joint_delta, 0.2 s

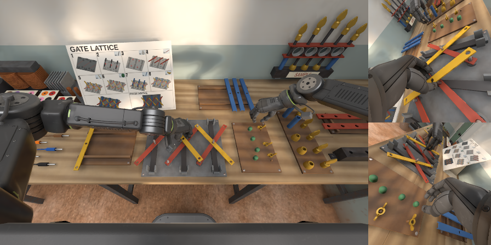R joints 85 63 -108 84 130 -53 -79, 500 -305 83, 0 0 -100, 18 98 0, 16, tips 13 25 104, 20 54 106, 5 54 105, -8 34 55, -18 33 50. L joints 75 35 -104 117 42 -47 46, 424 2 65, 0 0 -100, -60 80 0, 14, tips 13 -26 104, 20 -52 105, 5 -53 105, -8 -35 47, -18 -35 43. Torso joints 739. Base. Head 0 55. Camera 126 -2 598, 57 0 -82, 0 -100 0

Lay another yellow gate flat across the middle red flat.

R500500500500501500499499t500500500i500499499m500499500r500500500l500500499 L491493500493490502504486t501488496i499506498m500505498r500501501l500500500 B500500500
